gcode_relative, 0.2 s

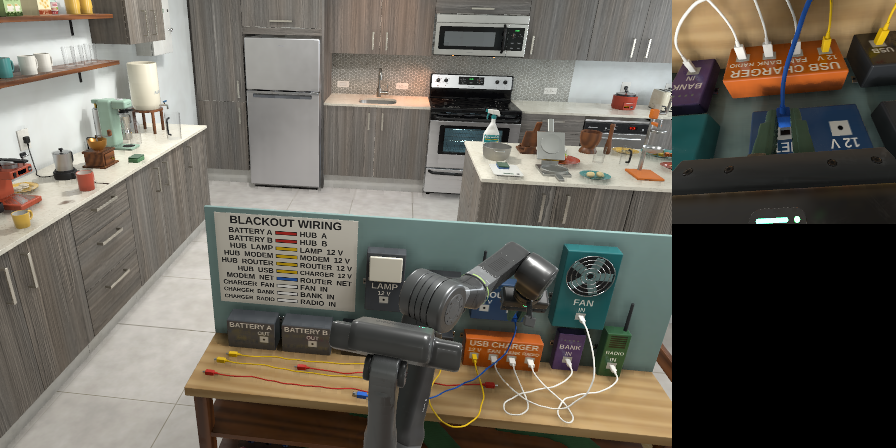R 542 -352 209, 50 0 -86, 0 100 0, 14. Base. Camera -682 6 983, 91 10 -40, 12 -99 2

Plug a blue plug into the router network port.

G91 G1 X8.8 Y-0.4 Z-0.6 A0.0 B0.0 C0.0 S0.0
